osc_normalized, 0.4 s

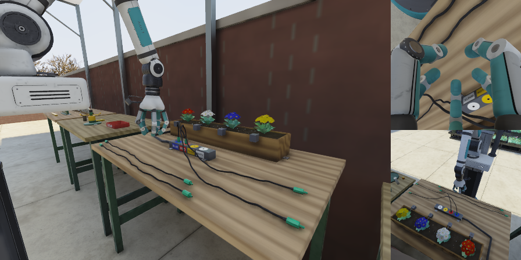R 413 21 947, -10 2 -99, 99 -10 -10, 49, tips 0 -33 147, 31 -10 146, 19 27 146, -19 26 146, -31 -10 147. Base. Camera 27 -643 1119, 68 70 -22, 72 -70 -3

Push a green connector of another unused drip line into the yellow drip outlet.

[-0.081, -0.228, -0.062, -0.003, 0.021, 0.460, 0.37, 0.000, 0.000, 0.000, 0.000, 0.000, 0.000, 0.000, 0.000, 0.000, 0.000, 0.000, 0.000, 0.000, 0.000, 0.000, 0.000, 0.000, 0.000]
